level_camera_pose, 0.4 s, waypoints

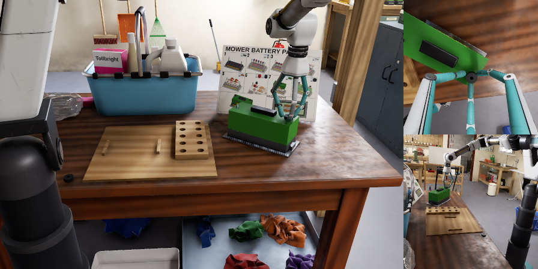R 291 460 987, 0 100 0, 82 0 -58, 31, tips 0 -21 199, 20 12 199, -18 10 199. Base. Camera 596, 0 47 88, 100 0 0
R573615497500600500582500442031t500500500i500500500m500500500 B500500500

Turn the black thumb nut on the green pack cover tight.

R573615497499600500588501547035t500498500i501500500m498501500
